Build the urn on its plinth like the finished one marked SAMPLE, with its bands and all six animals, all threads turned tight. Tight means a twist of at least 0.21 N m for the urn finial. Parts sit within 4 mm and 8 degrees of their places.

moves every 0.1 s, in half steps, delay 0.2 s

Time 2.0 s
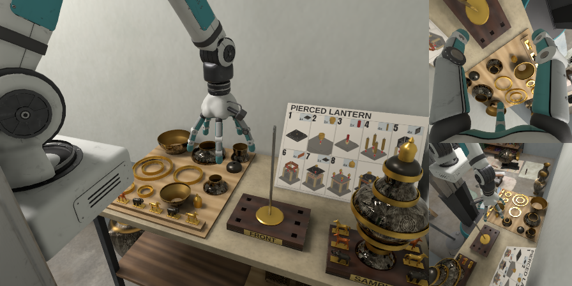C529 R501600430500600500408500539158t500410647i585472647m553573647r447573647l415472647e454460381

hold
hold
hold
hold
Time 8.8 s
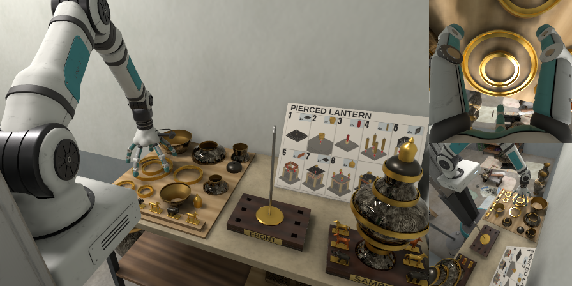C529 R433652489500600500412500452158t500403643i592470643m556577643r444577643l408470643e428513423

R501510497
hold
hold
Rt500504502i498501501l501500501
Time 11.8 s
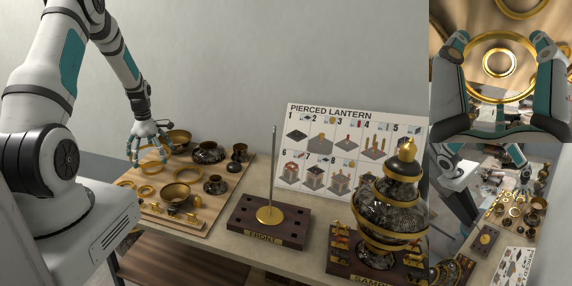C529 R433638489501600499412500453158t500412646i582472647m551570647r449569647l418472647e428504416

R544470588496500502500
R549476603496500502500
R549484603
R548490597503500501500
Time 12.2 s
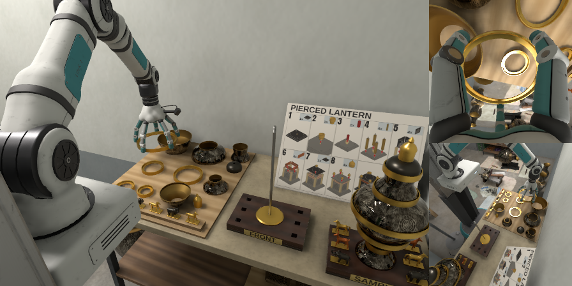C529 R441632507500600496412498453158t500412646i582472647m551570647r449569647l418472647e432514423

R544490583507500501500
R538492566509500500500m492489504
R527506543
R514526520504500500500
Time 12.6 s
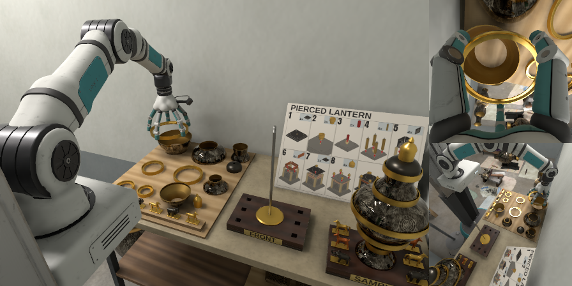C529 R450631525499600498412498453158t500412646i582472647m551570647r449569647l418472647e436532431

R505536506l515507504
R502534499
R501520497
R501506497
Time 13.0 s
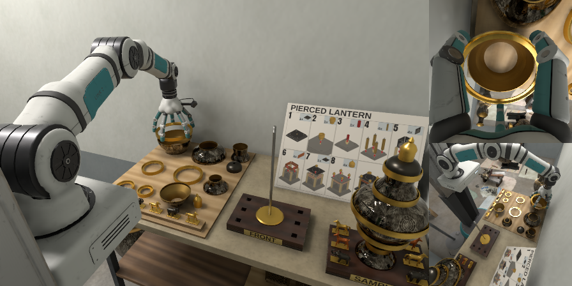C529 R452638528499600500412499453158t500412646i582472647m552570647r449569648l418472647e437540433

Ri485508504
Rr508490503
R500496496
R499500494
R498506492
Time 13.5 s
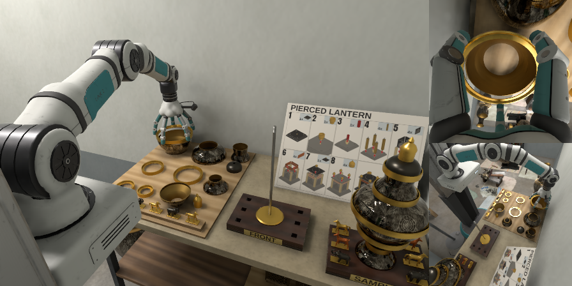C529 R452639528499600500412499453158t500412646i582472647m552570647r449569647l418472647e437540433

R499508494
R500508496
R503508496
R503506496
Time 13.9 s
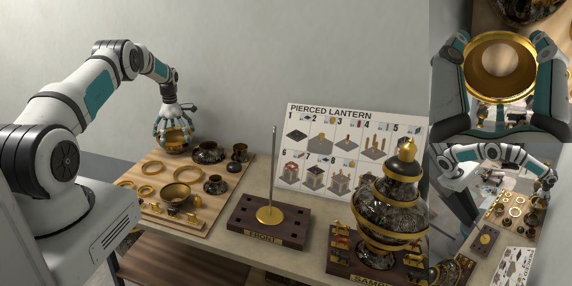C529 R452641527499600500412499453158t500412646i582472647m552570647r449569647l418472647e437541433

hold
hold
R498500496i488506504m493492503r507492503l512505504
Rt500501500i496502501m497497501r503497501l504502501
Rt500499500i501500500m500501500r500501500l499500500
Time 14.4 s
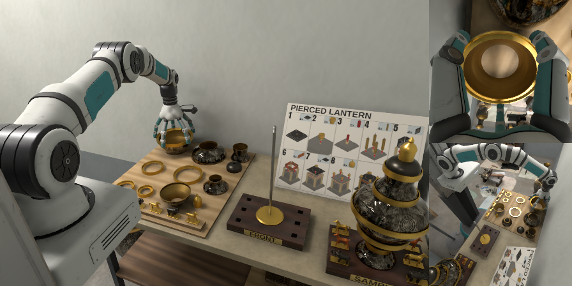C529 R452643527500600500412500453158t500412646i582472647m552570647r449569647l418472647e437542434

hold
Rt500499500m500501500r499501500l499500500
Rt500499500i500500501m501500500
Rt500498499i502500500m502502499r498502499l498500500
Rt500495498i505499498m503504498r497504498l495499498
Rt500496498i505500498r497504498l495499498
Ri503500498r498504498
Rl498500499
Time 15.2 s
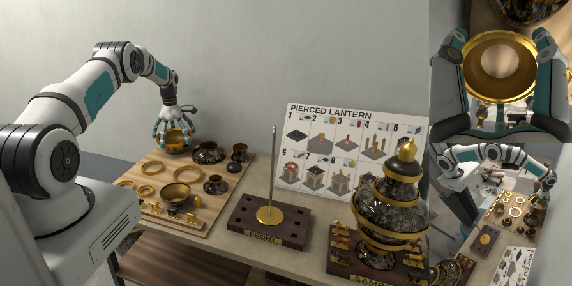C529 R452643527499600500412499453158t500406644i588470645m555574645r446574646l412471645e437542434

Rm500501499
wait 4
R503474496
R505454496t500504502r501498501l502501501
R508448489t500507503i497502502m498497502r503496502l505502502
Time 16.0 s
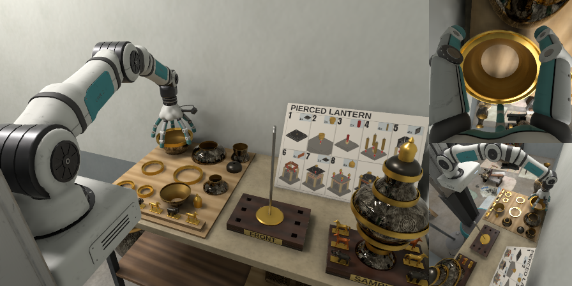C529 R452643527499600500412499453158t500405644i589471644m555576644r445576644l411471644e437540433

R513460476498502501500t500510502i493503502m496494502r505493502l508503502
R523474451496504502500t500510501i490504502m494492502r507491501l510503501
R532488423496508502500i491503501m494492501r506492500l510503500
R539498400498510501500i491503500m494493500r506492500l510503500
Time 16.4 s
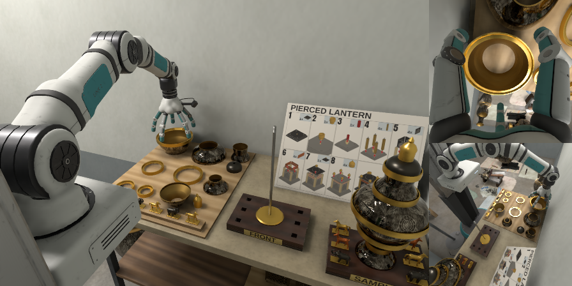C529 R454633524499600499411499454158t500413646i585473646m553572646r448571646l416473646e438530430

R542502387500512500500t500502500i491503500m494492500r503496500l505502500
R541504381502518499500t500505500i495502500m497496500r503495500l506502500
R536508379504524498500t500508500i495502500m497495500r503496500l505502500
R532520381504522498500t500502501i494502501m496495501r504494501l507502501
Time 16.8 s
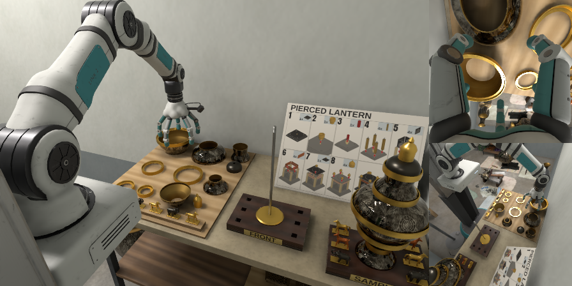C529 R462633503498600499408498461140t500419647i573476646m545562646r455562646l427476646e442512420

R528532387499518498500t500512502i476508501m485479501r515480501l523508501
R523544409496512500500t500499500i498500500m499499500r501499500l501500500
R516550437496506500500t500502499
R508548465t500499499m506508499l490497499
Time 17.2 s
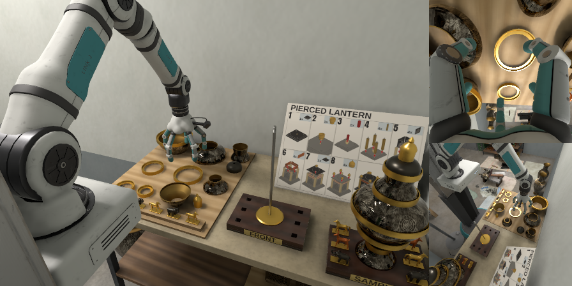C529 R468639479499600501403500475116t500428648i560481648m537551648r463551648l440481647e446503412

R502538486t500501499m503505499l494498499
R500522496
Ri501500500r499501500
Ri501500500
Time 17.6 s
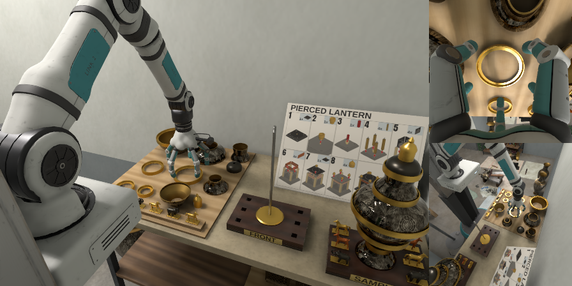C529 R470648473499600500403499477127t500428647i568478647m542558647r458557647l432478646e448506414

hold
R499500498
R497516499
R497530499502500499500
R499532498
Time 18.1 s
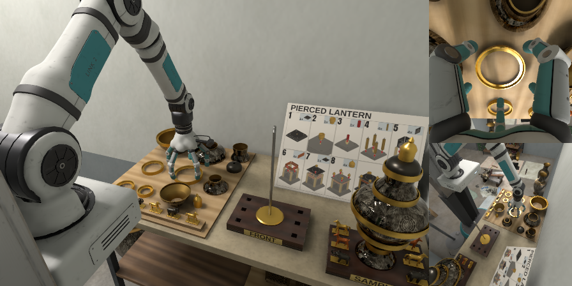C529 R470649473500600500403500477128t500428646i568478647m542558646r458558647l431478646e448507415

R499526498
hold
R501502497
R501498497
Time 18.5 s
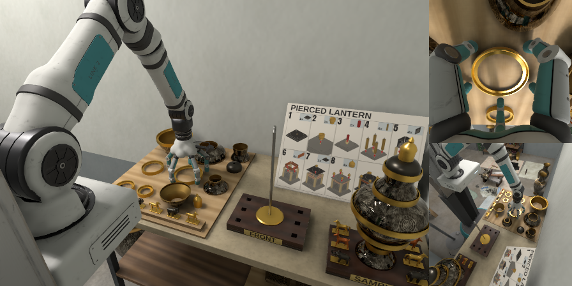C529 R469656474500600500403500477128t500428646i568478647m542558646r458558647l431478646e448510417

Rt500504500i497501500m498497500r502497500l504501500
Rt500508500i493502500m496494500r504495500l508503500
Rt500511500i490503500m494491500r506492500l511504500
Rt500510500i489504500m493490500r507491500l511504500
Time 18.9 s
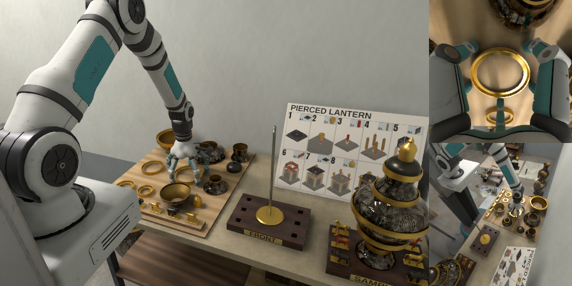C529 R469656474500600500403500477122t500431646i566479647m540556646r459556647l434479646e448510417

Ri495502500m497495500r503496500l506502500
Rt500494500i499500500m499498500r501499500l502500500
Rt500498500i494502500m496494500r504495500l507502500
Rt500502501i489504500m493490500r507490500l512504500
Rt500507500i486505499m491488499r509488499l515505499
hold
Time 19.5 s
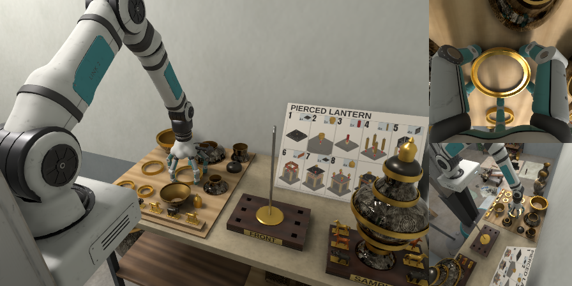C529 R469656474500600500403500477109t500436647i560480647m537550647r463550647l441480646e448510417

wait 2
R501492497
R501480497
R502466499
R502456499
R501462497
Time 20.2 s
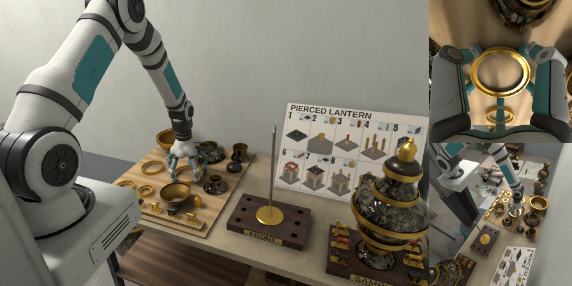C529 R469654473500600500403500477108t500436647i559480647m536549646r464550647l441480646e448508415

R500478496
R501494497
hold
hold
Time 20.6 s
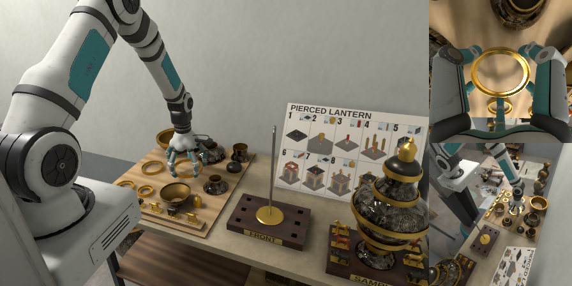C529 R469648473500600500403500477108t500436647i559480647m536549646r464550647l441480646e447505413

hold
R498478492500498500500
R499460483498494501500
R494452459497480499500
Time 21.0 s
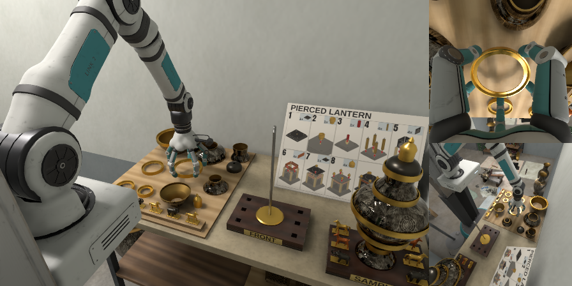C529 R469648473500600500403500477108t500436647i559480647m536549646r464550647l441480646e447504413

R487458431496468500500
R485468416496466500500
R485476412498472501500
R482480407501476502500l514507499
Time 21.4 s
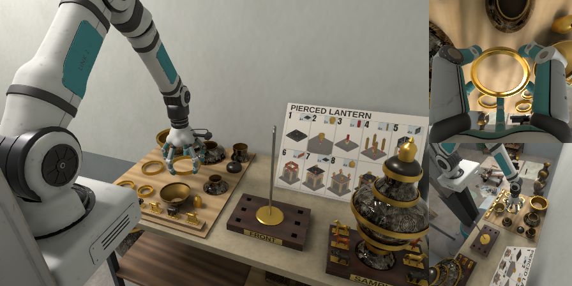C529 R467639463500600498408500461108t500436647i559480647m536549646r464549647l441480646e444495404

R480478403503480501500
R484482415503484501500
R488492433503488501500
R494512459i487506499
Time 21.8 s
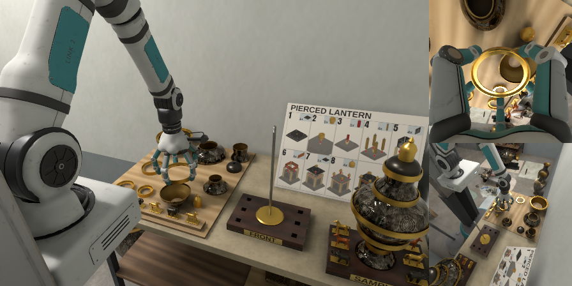C529 R463635444500600499416500446108t500436647i559480647m537549646r464550647l441480646e442486392

R497528479500496500500
R501536493498498501500
R501534497
R501520497
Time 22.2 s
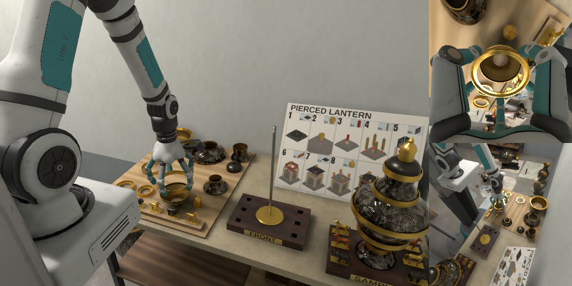C529 R462639436500600500419500442108t500436647i559480647m537549646r464550647l441480646e443487393

hold
hold
hold
R501504502502500499500
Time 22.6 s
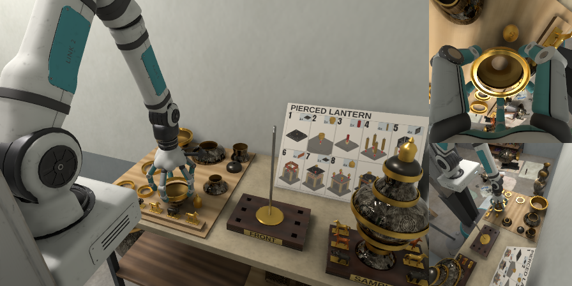C529 R462643436500600500419500442108t500436647i559480647m537549646r464550647l441480646e444488395

R499510503
R500512500
R502510499
R502508499
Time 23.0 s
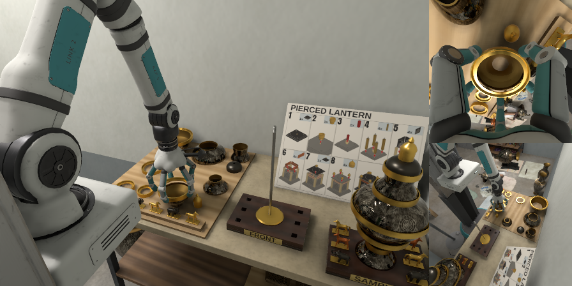C529 R462644437500600500419500442108t500436647i559480647m537549646r464550647l441480646e444490397

R501504497
R499502498
hold
R501498497
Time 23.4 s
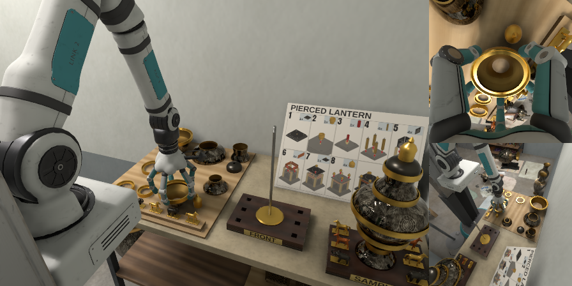C529 R462646437500600500419500442108t500436647i559480647m537549646r464550647l441480646e445491398

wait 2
R502498504
R502498513
R504498522
R507498528m491490499
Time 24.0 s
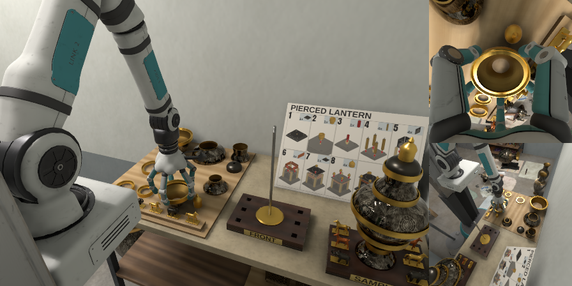C529 R462646438500600500419500442108t500436647i559480647m537549646r464550647l441480646e445491399

R507498528
R505498529
R505496529
R507498528
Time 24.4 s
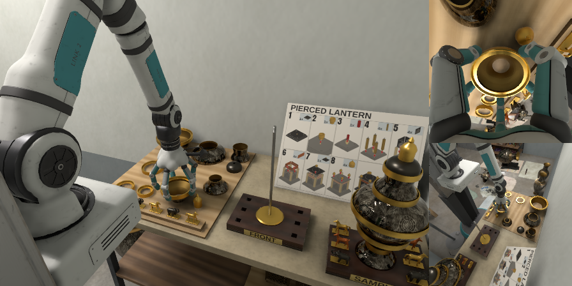C529 R463646444500600500419500442108t500436647i559480647m536549646r464550647l441480646e445493401

R507498528
R505498524
Ri487506499
R500498500
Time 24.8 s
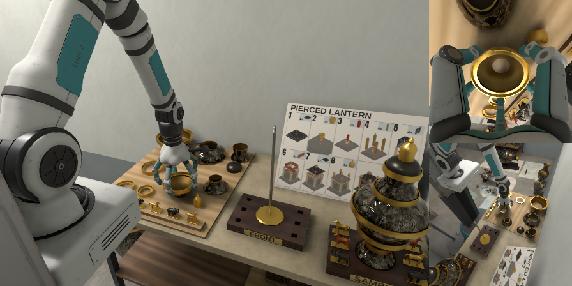C529 R464646450500600500419500442108t500436647i559480647m536549646r464550647l441480646e445495404

hold
R500498496
hold
hold
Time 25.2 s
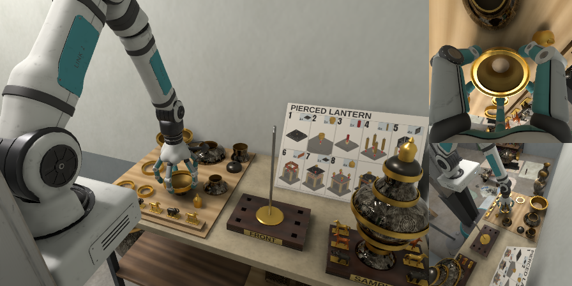C529 R464646451500600500419500442110t500435647i560480647m537550647r463551647l440480647e445495404

Rt500502500i493503500m496495500r504495500l507503500
Rt500499500i500500501m500500501r500500501l500500501
Ri501500500m500501500r500501500l499500500
Rt500499500m500501500
Rt500499500i501500500r500500499l499500500
Rt500499500m501501500r499501500l499500500
Rt500495500i505498500m503504500r497504500l495498500
Rt500495500i506498500m505506500r495506500l494498500
Ri505499500m503505500r497505500l495499500
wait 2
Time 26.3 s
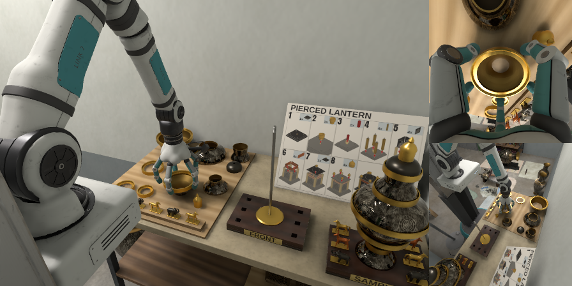C529 R464646451500600500419500442121t500431647i565478647m541555647r460555647l434478647e445495404

hold
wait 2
R501484497
R501470497
R501466497
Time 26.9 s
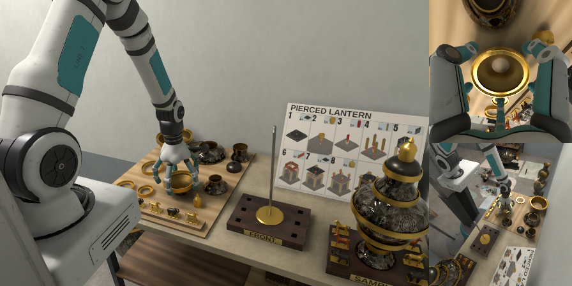C529 R464645451500600500419500442124t500430647i567478647m541557647r459557647l433478647e445494403

R501474497
R501484497
hold
hold
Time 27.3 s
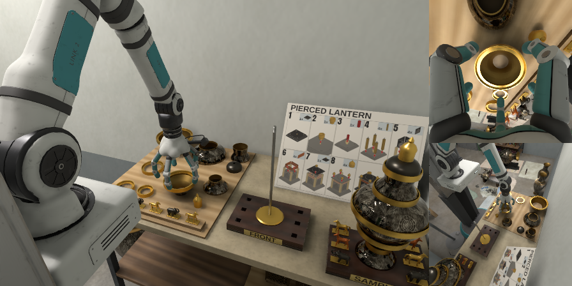C529 R464640451500600501419501442124t500430647i567478647m541557647r459557647l433478647e444491400

hold
Rt500499500i503499500m501501500r499501500l497499500
Rt500494501i513496499m504505501r496505501l485495499
Rt500490501i526492495m508511501r492510501l472491494
Rt500486501i538488486m509513500r490513500l464488487
Rt500487499i534489483m508511499r492511499l472491488
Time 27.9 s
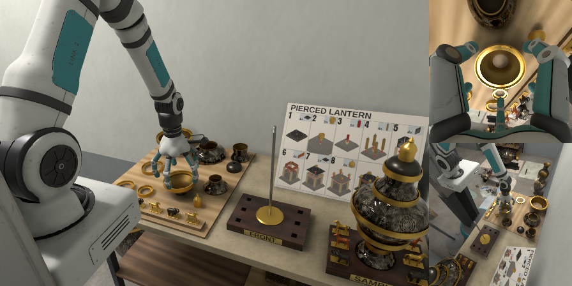C529 R464640451500600500419500442131t500426647i574476647m543560647r457560647l425476647e444491400

Rt500490499l482494489
Rl492498494
Rl494498495
hold
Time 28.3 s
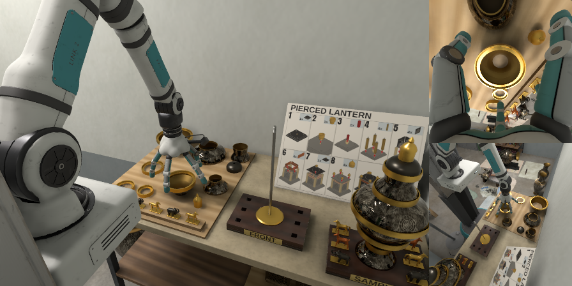C529 R464640451500600500419500442158t500411647i610464631m553572647r447573646l392465634e444491400

R506498499501504502500t500505500i501499499m498497500r502497500
R517496499502510504500t500509500m496494500r504494500
R532494498503516505500t500511500m494492500r506492500
R546492498502522508500t500510500m494491500r506491500
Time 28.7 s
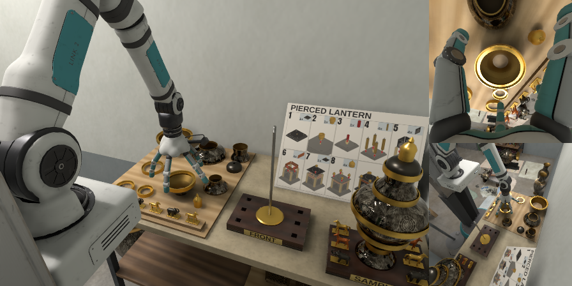C529 R465640451499600501418500443158t500412647i612463629m552571647r448571647l387463629e445491399

R555492500500528509500t500508500m494491500r507491500
R562490499501534511500t500506500m494491500r507491500
R564490499501538511500t500505500m493491500r507491500
R561490498499538512500t500505500m493491500r507491500
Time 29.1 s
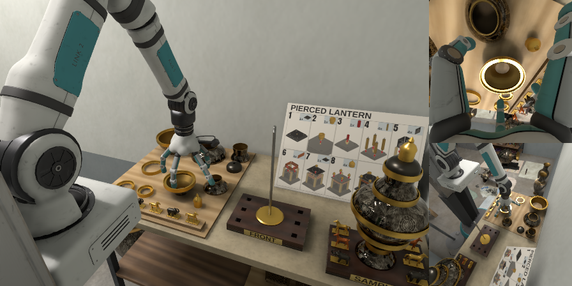C529 R475638452494600502409495459134t500425647i613463629m544560647r456560647l387463629e451493398

R558492497499538512500t500506500m493491500r507490500
R556494498499536512500t500507500m494492500r506492500
R559492499497534512500t500508500m497496500r503496500
R561486498497536512500t500508500m498497500r502497500
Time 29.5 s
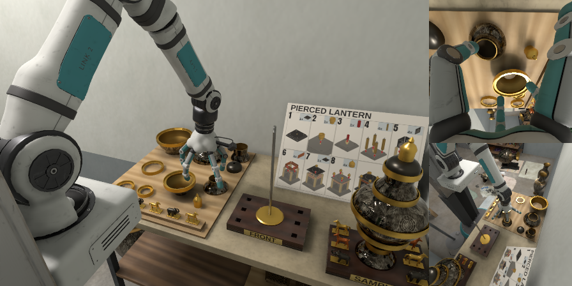C529 R487637451486599504402486486111t500432647i613463629m536550647r464550647l387463629e460496397

R556482498497536512500t500509500
R550482498497534512500t500504499i498501502m495493499r505493499l501501501
R541490498496528511500t500497500i500501500m499499500r500499500l500501500
R532498498495522509500t500498500l500500499
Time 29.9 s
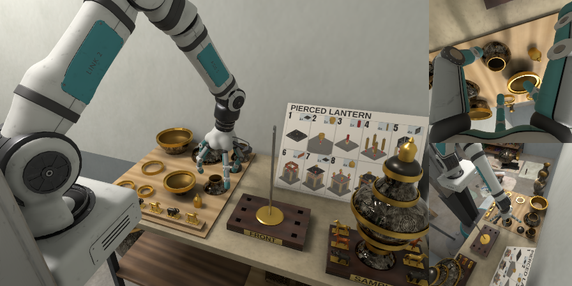C529 R499634451478597507404477513099t500442647i613463629m534546647r467546647l387463629e467499395

R519508498495514504500t500503500i501500499
R510518498498508501500
R504524498l498499498
R500522500t500501500
